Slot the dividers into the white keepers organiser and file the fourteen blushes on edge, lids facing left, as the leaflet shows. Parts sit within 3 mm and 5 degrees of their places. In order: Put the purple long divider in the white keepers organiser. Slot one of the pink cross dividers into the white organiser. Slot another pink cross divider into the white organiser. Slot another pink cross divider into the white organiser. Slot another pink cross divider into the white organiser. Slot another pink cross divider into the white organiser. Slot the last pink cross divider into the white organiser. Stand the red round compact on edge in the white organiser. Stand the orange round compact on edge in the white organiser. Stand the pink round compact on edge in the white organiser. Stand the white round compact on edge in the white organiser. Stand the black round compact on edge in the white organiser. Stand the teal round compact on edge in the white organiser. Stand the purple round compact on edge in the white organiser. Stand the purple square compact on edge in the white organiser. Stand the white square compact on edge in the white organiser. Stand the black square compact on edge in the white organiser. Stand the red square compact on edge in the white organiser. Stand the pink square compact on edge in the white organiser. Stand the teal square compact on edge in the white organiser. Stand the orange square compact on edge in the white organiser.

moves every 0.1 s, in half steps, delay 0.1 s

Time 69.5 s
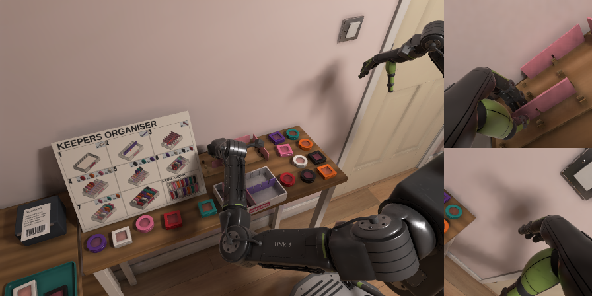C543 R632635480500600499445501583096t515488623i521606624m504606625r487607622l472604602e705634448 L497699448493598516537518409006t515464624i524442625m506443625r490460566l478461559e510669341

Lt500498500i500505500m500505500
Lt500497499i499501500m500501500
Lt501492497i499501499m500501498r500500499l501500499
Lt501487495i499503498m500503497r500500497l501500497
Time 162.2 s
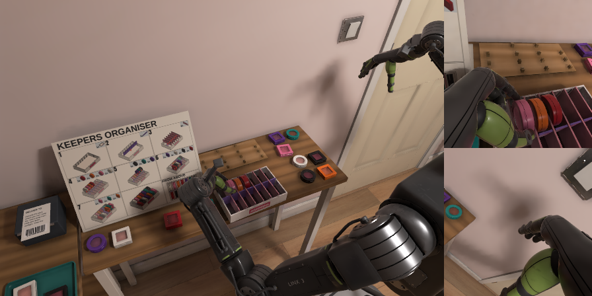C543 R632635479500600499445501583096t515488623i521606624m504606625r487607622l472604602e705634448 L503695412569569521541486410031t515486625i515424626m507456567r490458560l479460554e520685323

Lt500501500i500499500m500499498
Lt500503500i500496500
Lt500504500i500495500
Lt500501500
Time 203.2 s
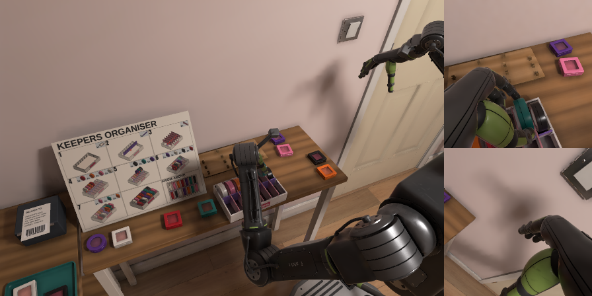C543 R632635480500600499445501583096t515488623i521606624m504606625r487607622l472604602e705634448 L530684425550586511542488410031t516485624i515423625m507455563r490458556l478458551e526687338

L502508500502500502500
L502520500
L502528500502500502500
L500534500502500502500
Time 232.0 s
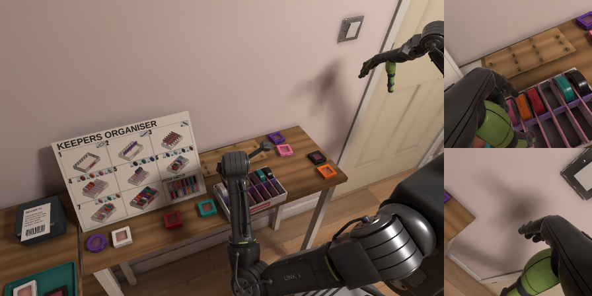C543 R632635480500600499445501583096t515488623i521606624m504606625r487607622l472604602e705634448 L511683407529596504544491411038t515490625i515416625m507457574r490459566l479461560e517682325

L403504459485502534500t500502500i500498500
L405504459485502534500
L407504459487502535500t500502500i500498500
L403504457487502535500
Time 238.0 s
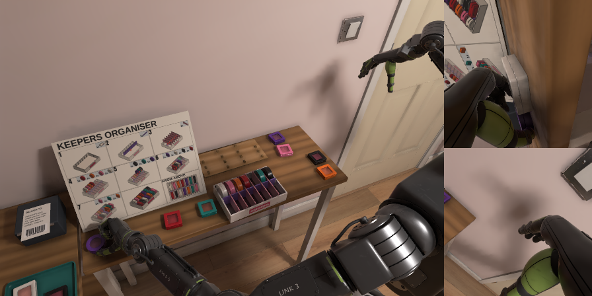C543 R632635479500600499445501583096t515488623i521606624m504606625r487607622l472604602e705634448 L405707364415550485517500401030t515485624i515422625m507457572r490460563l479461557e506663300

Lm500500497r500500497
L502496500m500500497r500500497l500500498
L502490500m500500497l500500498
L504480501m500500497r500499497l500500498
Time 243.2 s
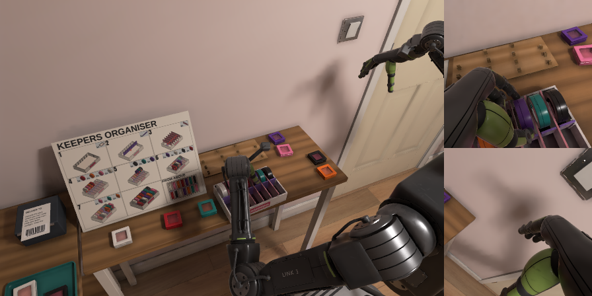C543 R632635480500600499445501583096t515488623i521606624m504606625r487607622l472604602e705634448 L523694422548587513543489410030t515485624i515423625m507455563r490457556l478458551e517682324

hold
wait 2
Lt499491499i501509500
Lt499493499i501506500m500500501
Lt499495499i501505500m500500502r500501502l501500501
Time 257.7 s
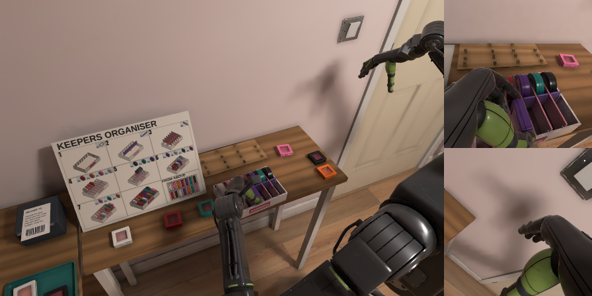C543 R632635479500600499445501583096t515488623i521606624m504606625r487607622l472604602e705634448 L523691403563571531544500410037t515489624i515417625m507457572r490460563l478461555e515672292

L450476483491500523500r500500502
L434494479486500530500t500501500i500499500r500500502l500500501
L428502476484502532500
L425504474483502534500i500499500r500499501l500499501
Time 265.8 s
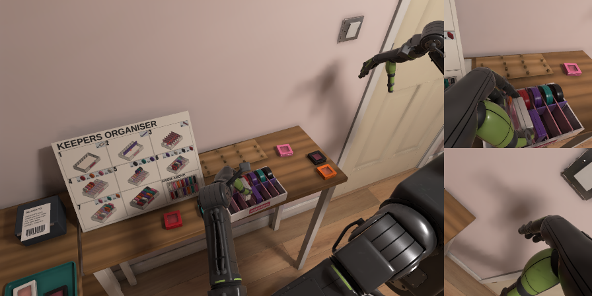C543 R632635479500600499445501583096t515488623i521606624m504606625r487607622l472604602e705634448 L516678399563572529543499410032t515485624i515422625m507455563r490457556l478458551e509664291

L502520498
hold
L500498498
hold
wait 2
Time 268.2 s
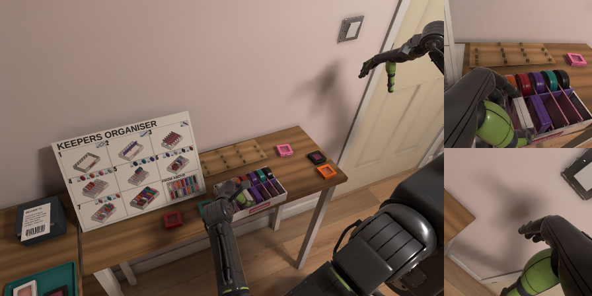C543 R632635479500600499445501583096t515488623i521606624m504606625r487607622l472604602e705634448 L517694400563571531544501410032t515485624i515422625m507455563r490457556l478458551e514671290

Lt500502500i500498500
Lt500504500i500496500
hold
hold
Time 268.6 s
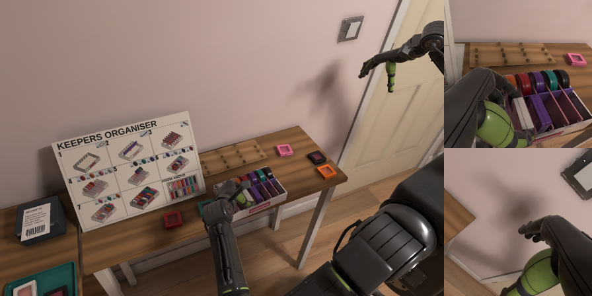C543 R632635479500600499445501583096t515488623i521606624m504606625r487607622l472604602e705634448 L517694400563571531544500410035t515488624i515420626m507455563r490457556l478458551e514670290

L500496500m500501504r500501502l500501501
L500488500t500499500m500501505l500500503
L502476500t500499500m500500506r500502506l501502505
L504460503500502502500m500500506r500501504l500501503
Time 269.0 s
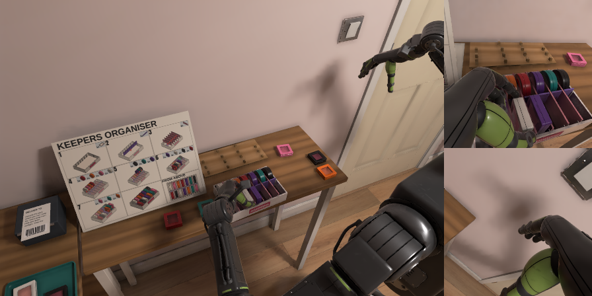C543 R632635479500600499445501583096t515488623i521606624m504606625r487607622l472604602e705634448 L517693400563571531544500410038t515490624i515418626m507456566r490458557l478459552e514670290

L511458508503506508500t500501500i500499500m500501505l501502504
L526474516508514517500m500501504r500502503
L539490525511520526500t500502500i500498500r500502504l501501503
L548498531510522530500t500501500
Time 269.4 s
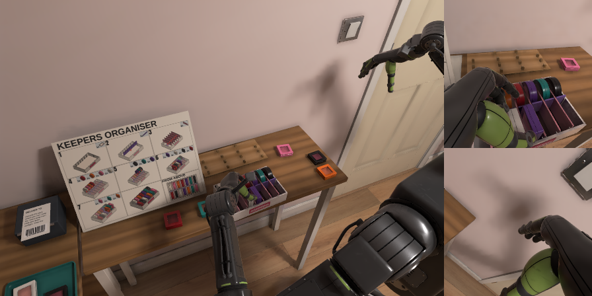C543 R632635479500600499445501583096t515488623i521606624m504606625r487607622l472604602e705634448 L519686402560574529539505408038t515490624i515417626m507457573r490459562l479461557e512669292

L552502531510522530500t500502500i500498500r500500502
L554502533512522528500t500501500i500499500r500499501l500500501
L552502533512522530500t500502500i500499500r500499501
L552502531512522530500i500499500
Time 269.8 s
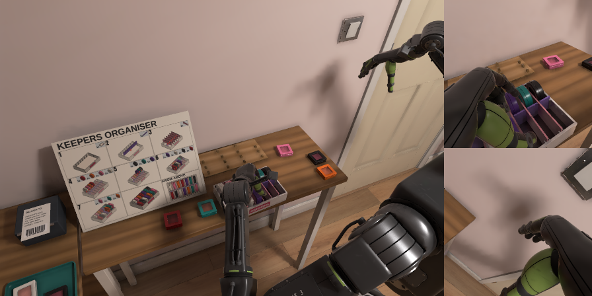C543 R632635480500600499445501583096t515488623i521606624m504606625r487607622l472604602e705634448 L530687409547584526520519404040t515491624i515415626m507457574r490460565l479461559e512673300

L552502531510524530500i500498500
L552504531510522528500t500501500
L552504531512522528500t500502500
L553504529512522530500i500499500
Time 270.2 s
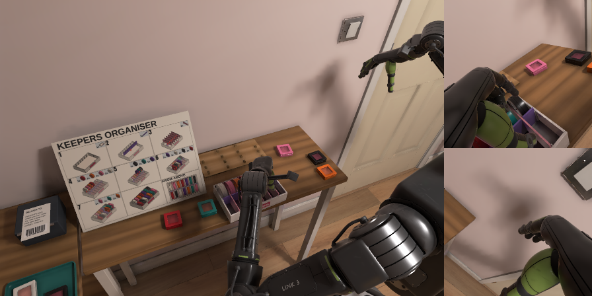C543 R632635480500600499445501583096t515488623i521606624m504606625r487607622l472604602e705634448 L541688417532591527498529404042t515492624i515413626m507457574r490460566l479461560e513677310

L553502529510522530500i500499500
L553502529510522528500i500499500
L552504531512524528500
L552504531512522530500
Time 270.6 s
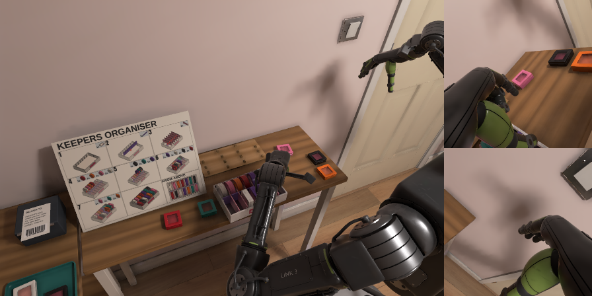C543 R632635480500600499445501583096t515488623i521606624m504606625r487607622l472604602e705634448 L552690424516594530475533409044t515494624i515412626m507457574r490460566l479461560e515680321

L553504529510522530500
L553504529510522528500
L551504529512522528500
L551504529512524530500
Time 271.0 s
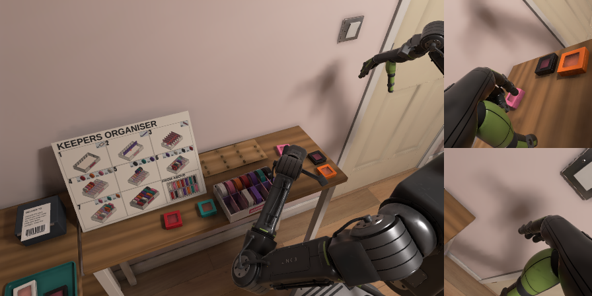C543 R632635480500600499445501583096t515488623i521606624m504606625r487607622l472604602e705634448 L563691432500593536453532418044t515494624i515412626m507457574r490460566l479461560e519682332

L551506529512524530500
L551506529512522528500
L551504529510522528500
L551506529510522528500
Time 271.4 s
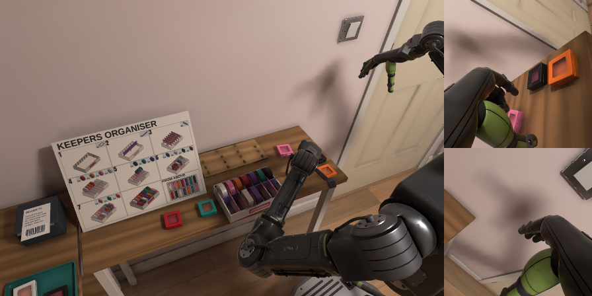C543 R632635480500600499445501583096t515488623i521606624m504606625r487607622l472604602e705634448 L573692439487588545433526430044t515494624i515412626m507457574r490460566l479461560e523682343

L551506529512522530500
L551506529512524530500
L551504529510522528500
L547504526511522526500
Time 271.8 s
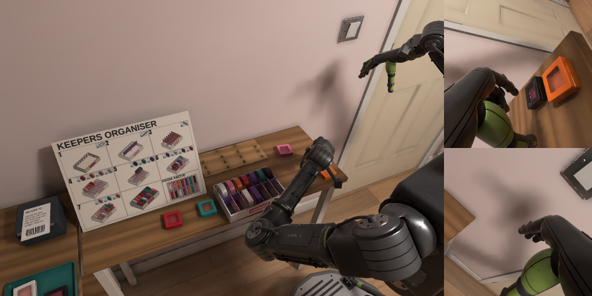C543 R632635480500600499445501583096t515488623i521606624m504606625r487607622l472604602e705634448 L584694447476580555418513445044t515494624i515412626m507457574r490460566l479461560e527681354

L542504522509520523500
L530504516508514517500
L517500508505508509500
hold
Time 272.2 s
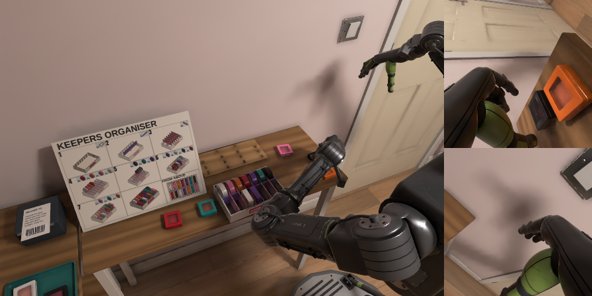C543 R632635480500600499445501583096t515488623i521606624m504606625r487607622l472604602e705634448 L593695453471572563410501457044t515494624i515412626m507457574r490460566l479461560e532678362

hold
L500498498500500500500
L500498498
L501502496
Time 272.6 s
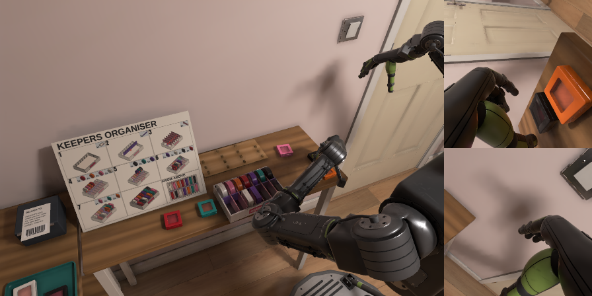C543 R632635480500600499445501583096t515488623i521606624m504606625r487607622l472604602e704634448 L594695453471571564409500459044t515494624i515412626m507457574r490460566l479461560e532678363

L501514494
L501528492
L501538492
L501540494
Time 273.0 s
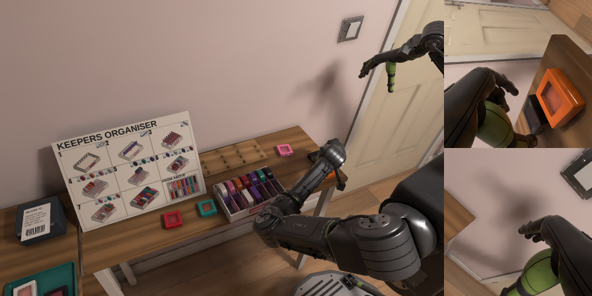C543 R632635480500600499445501583096t515488623i521606624m504606625r487607622l472604602e705634448 L594699452471571564409500459044t515494624i515412626m507457574r490460566l479461560e533680362

L501530496500502500500
L498516498
L498506498
hold
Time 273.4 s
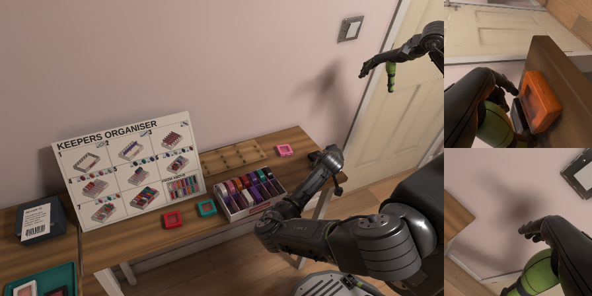C543 R632635480500600499445501583096t515488623i521606624m504606625r487607622l472604602e705634448 L594705452471571564409500459044t515494624i515412626m507457574r490460566l479461560e534682359

hold
Lt500495500i500504500
hold
Li500504500
Lt500496500i500504500
Lt500496500i500504500
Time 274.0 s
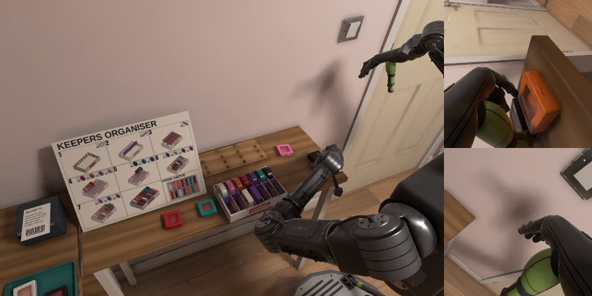C543 R632635480500600499445501583096t515488623i521606624m504606625r487607622l472604602e705634448 L594705452471571564409500459038t515490624i515416626m507457574r490460566l479461560e534682359

Li500505500
Lt500497500i500505500
Lt500501500i500501500
Lt500494499i500505499r500500499l500500499
Lt501488499i501510499m500500497r500500497l501500497
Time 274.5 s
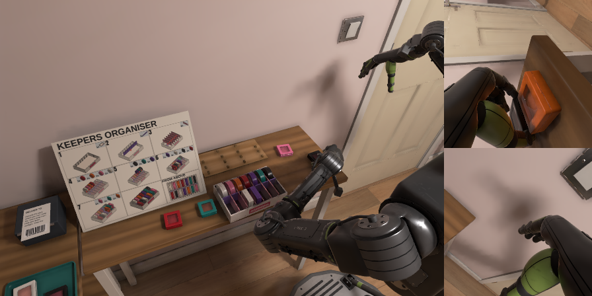C543 R632635480500600499445501583096t515488623i521606624m504606625r487607622l472604602e705634448 L594705452471571564409500459034t515488624i515420626m507457574r490460566l479461560e534682359

Lt501485498i502513498
Li501513498m500500497r500500497l501499497
Lt500485498i501516498m500500497r500500497l501500497
Lm500500497l500500498
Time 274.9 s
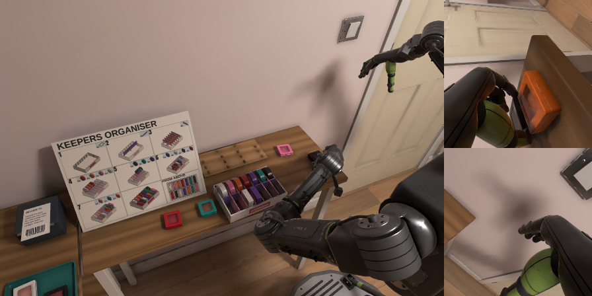C543 R632635480500600499445501583096t515488623i521606624m504606625r487607622l472604602e705634448 L594705452471571564409500459031t515485624i515421625m507457570r490460562l479461556e534682359

Lm500500497r500500497l500500498
L500494498t501485498m500500497l500500498
L500488498m500500497r500499497l500499498
L497476496
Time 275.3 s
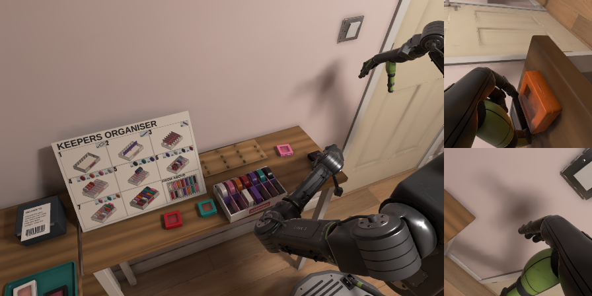C543 R632635480500600499445501583096t515488623i521606624m504606625r487607622l472604602e705634448 L594705452471571564409500459031t515485624i515422625m507457566r490460559l479461554e534682359

L491456493500498500500m500499498l500499498
L483446488499494494500m500499498r499499498
L470454480494486483500
L457466472489480474500
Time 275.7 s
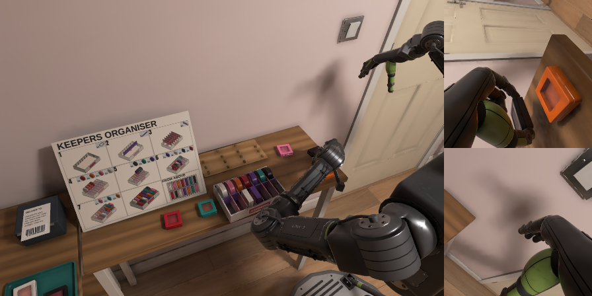C543 R632635480500600499445501583096t515488623i521606624m504606625r487607622l472604602e705634448 L592696450472573563410503456031t515485624i515422625m507456564r490459557l479459551e531680360

L450472467490478472500m500499499r500498499l500499499
L448474467490478472500
L446474467490478470500
L446472467490478470500
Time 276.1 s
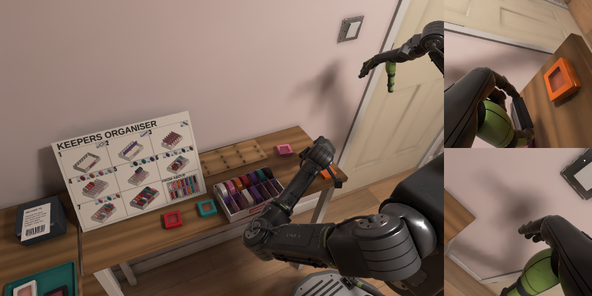C543 R632635480500600499445501583096t515488623i521606624m504606625r487607622l472604602e705634448 L581691443479583552421517442032t515485624i515422625m507455563r490457556l478458550e526680352

L446472467490478472500
L446474467490478472500
L446476467490478472500
L444478464488478472500
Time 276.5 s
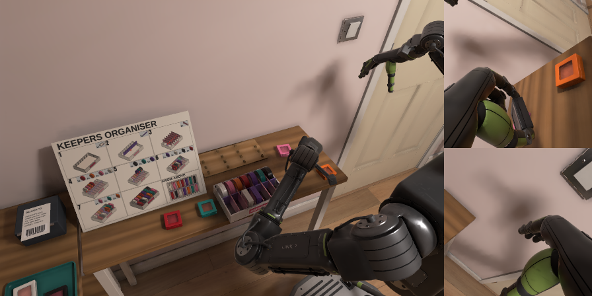C543 R632635480500600499445501583096t515488623i521606624m504606625r487607622l472604602e705634448 L570686436490590543436528428032t515485624i515422625m507455563r490457556l478458550e520680343

L446478465488478472500
L446478467490478472500
L444482466490478472500
L444482464490478472500
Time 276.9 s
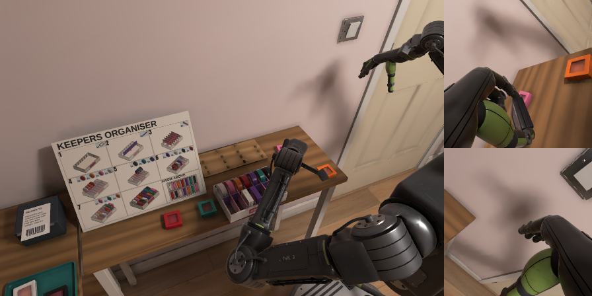C543 R632635480500600499445501583096t515488623i521606624m504606625r487607622l472604602e705634448 L558682428504594535456533416032t515485624i515422625m507455563r490457556l478458550e515678332

L444484464490478470500
L446486465490478470500e490492452
L444488466488478472500
L446488467488478472500
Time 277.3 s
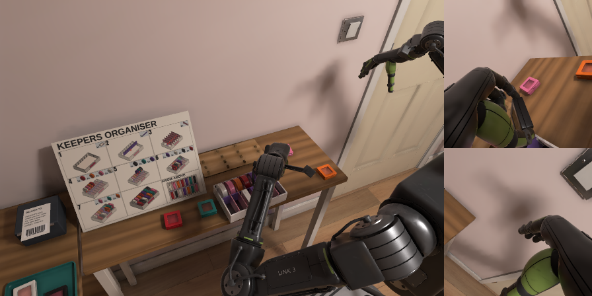C543 R632635480500600499445501583096t515488623i521606624m504606625r487607622l472604602e705634448 L547679421520594529478533408032t515485624i515422625m507455563r490457556l478458550e511676321

L444490464490478472500
L444492464490478472500
L444492464490478472500
L446494465490478472500
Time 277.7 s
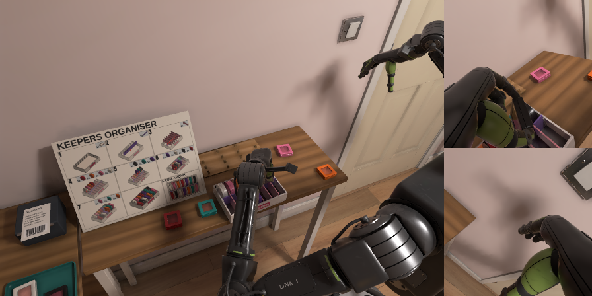C543 R632635480500600499445501583096t515488623i521606624m504606625r487607622l472604602e705634448 L535677413535590526501528404032t515485624i515422625m507455563r490457556l478458550e509672310

L446496465488478472500
L446494465488478472500
L446494465490478472500
L446496465490478472500
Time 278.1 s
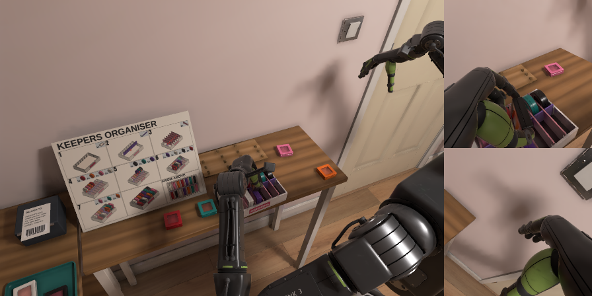C543 R632635480500600499445501583096t515488623i521606624m504606625r487607622l472604602e705634448 L524676405549583526522517404032t515485624i515422625m507455563r490457556l478458550e509668300

L448498465490478472500
L452502467490480472500e506492473
L457514472491484477500
L469526478494488485500
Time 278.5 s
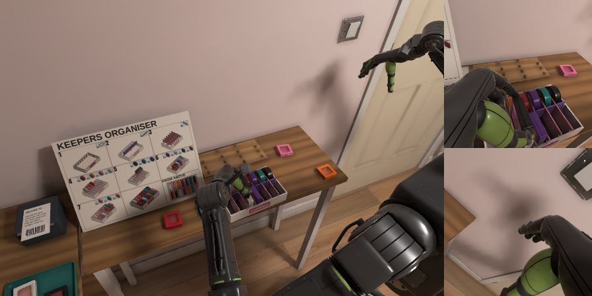C543 R632635479500600499445501583096t515488623i521606624m504606625r487607622l472604602e705634448 L513676398562573529539504408032t515485624i515422625m507455563r490457556l478458550e509664292

L485532488497494494500
L497528496
L502514500
L502502500
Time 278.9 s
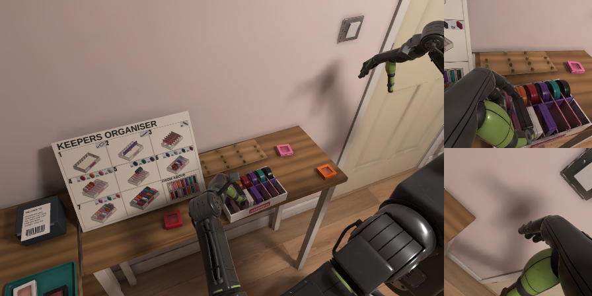C543 R632635479500600499445501583096t515488623i521606624m504606625r487607622l472604602e705634448 L510683396564571530543500410032t515485624i515422625m507455563r490457556l478458550e511666289

hold
hold
L502502498
L502508498502498500500
L502522498
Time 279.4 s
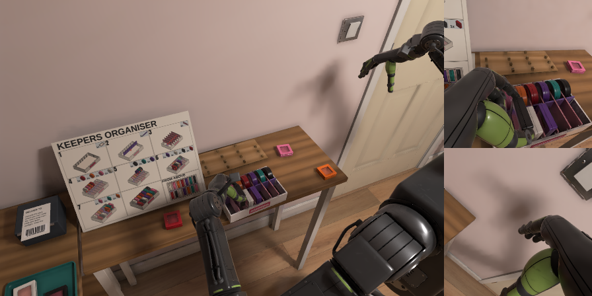C543 R632635479500600499445501583096t515488623i521606624m504606625r487607622l472604602e704634448 L510683396564571530543500410032t515485624i515422625m507455563r490457556l478458550e512666289

L502534500
L500538500
L500536498
L500524498
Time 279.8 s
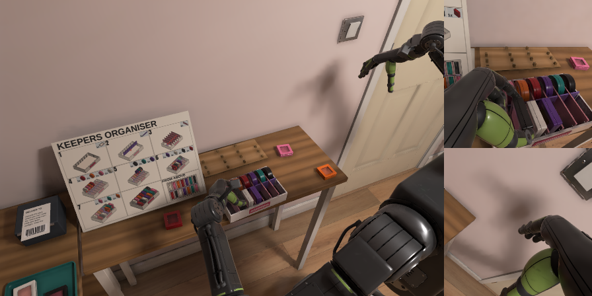C543 R632635479500600499445501583096t515488623i521606624m504606625r487607622l472604602e704634448 L510690397564571531543500410032t515485624i515422625m507455563r490457556l478458550e514669289

L502512498
L502504498
hold
L500500500500500502500
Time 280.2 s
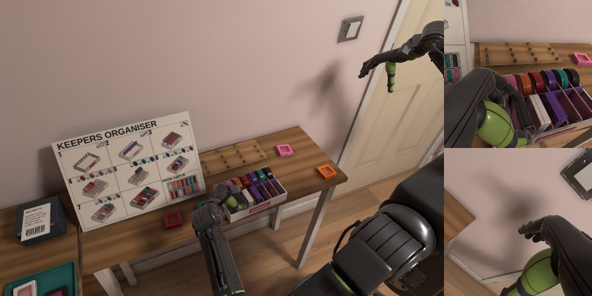C543 R632635479500600499445501583096t515488623i521606624m504606625r487607622l472604602e704634448 L510694396564571531543500410032t515485624i515422625m507455563r490457556l478458550e515671289

hold
hold
Lt500489499i501511499
Lt500496500i500504500
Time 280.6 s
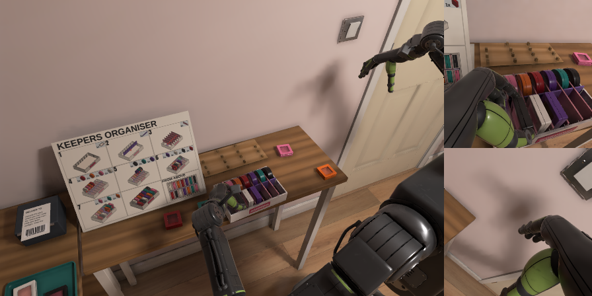C543 R632635479500600499445501583096t515488623i521606624m504606625r487607622l472604602e705634448 L510694397563571531543501410032t515485624i515422625m507455563r490457556l478458550e515671289

Lt500501500i500499500
Lt500503500i500497500
Lt500503500i500496500
hold
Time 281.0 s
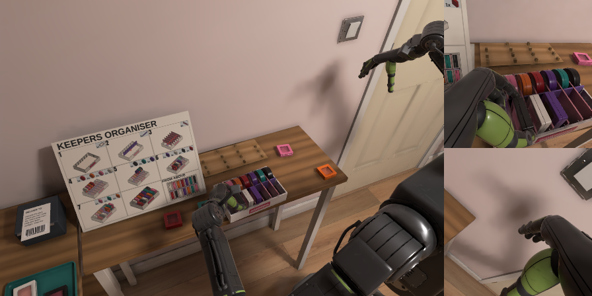C543 R632635479500600499445501583096t515488623i521606624m504606625r487607622l472604602e705634448 L510694397563571531543501410035t515488624i515420626m507455563r490457556l478458550e515671289

L502498498t500501500m500500501r500501501l500500501
L500490498m500501505r500502504l501503503
L498482498m500502507l501502505
L491466495m500502507r500501507l500501503
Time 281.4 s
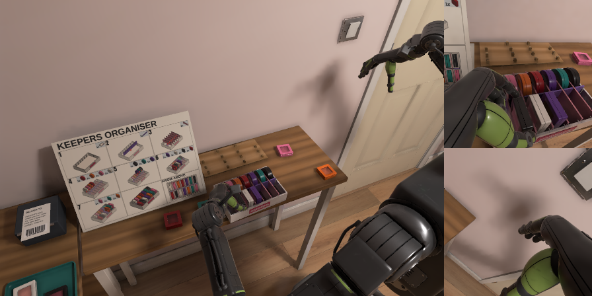C543 R632635479500600499445501583096t515488623i521606624m504606625r487607622l472604602e705634448 L510693396563571531543501410038t515490624i515418626m507455564r490458557l478459552e515671289

L481454491502502502500i500499500m500500506r500501505l500500505
L479466491506510513500r500501504l500500503
L481486493511520522500t500501500i500499500m500500503r500500502l500499503
L479498493513524526500i500499500r500500502l500500502
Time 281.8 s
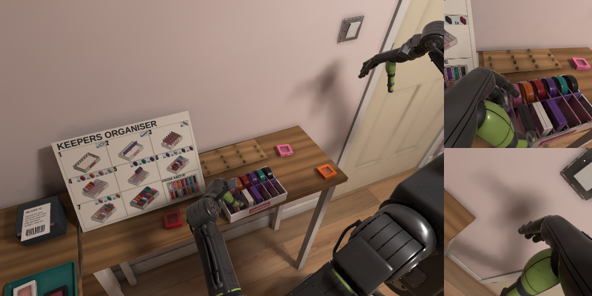C543 R632635479500600499445501583096t515488623i521606624m504606625r487607622l472604602e705634448 L507686395561573530541504409038t515490624i515417626m507456572r490460564l478461557e513668289

L475500491512522528500i500498500
L475502489512522528500t500501500
L475504489512522528500t500502500l501500501
L473504490513522526500
